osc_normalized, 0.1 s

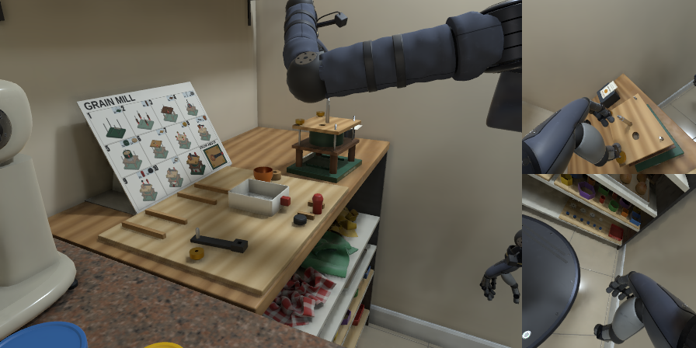R 96 -290 488, -37 0 -93, 93 0 -37, 60, tips 15 9 125, 21 84 126, 4 85 125, -12 85 122, -28 87 109. L 569 115 1169, 1 0 -100, -32 95 0, 38, tips 15 -21 124, 24 -73 126, 7 -73 125, -10 -40 66, -21 -39 60. Camera -155 956 1308, 71 -61 -35, -65 -76 -1

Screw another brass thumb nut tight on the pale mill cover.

[0.000, 0.000, 0.000, 0.000, 0.000, 0.000, -0.25, 0.000, 0.000, 0.000, 0.000, 0.000, 0.000, 0.000, 0.000, 0.000, 0.000, 0.000, 0.000, 0.000, 0.000, 0.000, -0.086, 0.123, -0.006, 0.000, 0.004, 0.104, 0.21, 0.000, 0.000, 0.000, 0.000, 0.000, 0.000, 0.000, 0.000, 0.000, 0.000, 0.000, 0.000, 0.000, 0.000, 0.000]
